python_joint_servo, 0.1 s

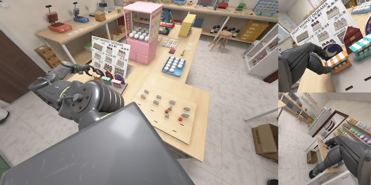R joints 11 103 15 123 78 -57 44, 479 -349 1313, 39 0 -92, 92 0 39, 81, tips 13 -10 103, 18 89 104, 3 90 105, -11 90 102, -24 88 86. L joints 118 131 -121 50 133 -44 -65, 86 787 934, 26 3 -97, -77 -60 -22, 33, tips 12 -16 105, 20 -61 106, 6 -61 105, -8 -35 49, -18 -34 44. Torso joints 813. Base. Head 57 54. Camera 90 63 1474, 32 50 -80, 84 -55 0
right.servo_j([0.200, 1.798, 0.263, 2.145, 1.360, -0.997, 0.764])
right.gripper.move(0.081)
right.move_thumb(0.013, -0.010, 0.103)
right.move_index(0.018, 0.089, 0.104)
right.move_middle(0.003, 0.090, 0.105)
right.move_ring(-0.011, 0.090, 0.102)
right.move_little(-0.024, 0.088, 0.086)
left.servo_j([2.051, 2.283, -2.106, 0.868, 2.329, -0.772, -1.131])
left.gripper.move(0.033)
left.move_thumb(0.012, -0.016, 0.105)
left.move_index(0.020, -0.061, 0.106)
left.move_middle(0.006, -0.061, 0.105)
left.move_ring(-0.008, -0.035, 0.049)
left.move_little(-0.018, -0.034, 0.044)
torso.move(0.813)
base.move(0.000, 0.000, 0.000)
head.move(0.994, 0.935)

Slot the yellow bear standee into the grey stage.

left.servo_j([1.945, 2.298, -2.023, 0.967, 2.325, -0.807, -1.093])
left.gripper.move(0.034)
left.move_index(0.020, -0.063, 0.106)
left.move_middle(0.005, -0.062, 0.105)
left.move_ring(-0.008, -0.034, 0.053)
left.move_little(-0.018, -0.034, 0.048)
head.move(0.991, 0.935)
